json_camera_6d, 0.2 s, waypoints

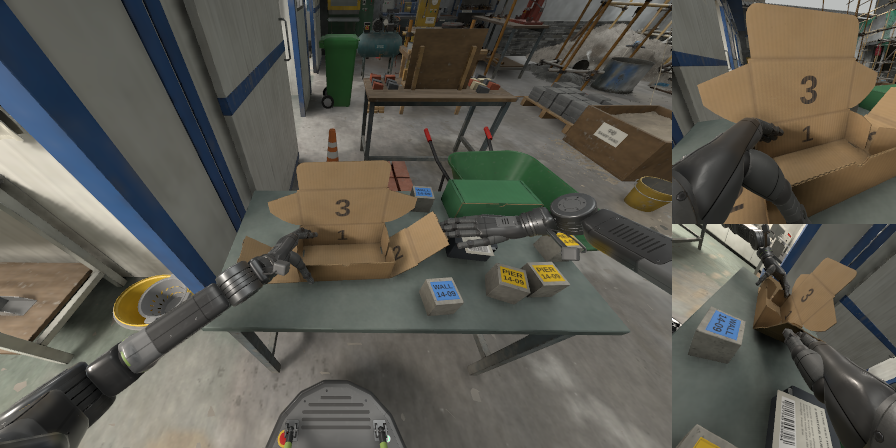R 372 73 626, -19 62 76, -93 -36 5, 30, tips 56 104 75, 27 143 97, 4 153 102, -18 144 97, -39 120 89. L -67 85 636, 63 32 71, 3 90 -43, 96, tips 16 29 114, 21 -106 124, 4 -107 125, -9 -108 122, -30 -111 97. Base. Head 0 45. Camera 599, 0 -68 -73
{"right": {"position": [0.372, 0.073, 0.626], "rotation": [-0.305, 0.698, -0.647, -0.932, -0.357, 0.054], "gripper": 0.030, "thumb": [0.056, 0.104, 0.075], "index": [0.027, 0.143, 0.097], "middle": [0.004, 0.153, 0.102], "ring": [-0.018, 0.144, 0.097], "little": [-0.039, 0.120, 0.089]}, "left": {"position": [-0.067, 0.085, 0.636], "rotation": [0.774, -0.290, -0.563, 0.026, 0.903, -0.429], "gripper": 0.096, "thumb": [0.016, 0.029, 0.114], "index": [0.021, -0.106, 0.124], "middle": [0.004, -0.107, 0.125], "ring": [-0.009, -0.108, 0.122], "little": [-0.030, -0.111, 0.097]}, "base": [0.000, 0.000, 0.000], "head": [0.000, 0.777]}

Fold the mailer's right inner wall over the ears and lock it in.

{"right": {"position": [0.353, 0.058, 0.614], "rotation": [-0.263, 0.708, -0.655, -0.951, -0.305, 0.052], "gripper": 0.030, "thumb": [0.056, 0.104, 0.075], "index": [0.027, 0.143, 0.098], "middle": [0.004, 0.153, 0.102], "ring": [-0.018, 0.144, 0.097], "little": [-0.040, 0.122, 0.086]}, "left": {"position": [-0.066, 0.088, 0.639], "rotation": [0.771, -0.294, -0.564, 0.023, 0.899, -0.438], "gripper": 0.096, "thumb": [0.014, 0.029, 0.114], "index": [0.021, -0.106, 0.124], "middle": [0.004, -0.107, 0.126], "ring": [-0.010, -0.109, 0.121], "little": [-0.027, -0.104, 0.102]}, "base": [0.000, 0.000, 0.000], "head": [0.000, 0.776]}
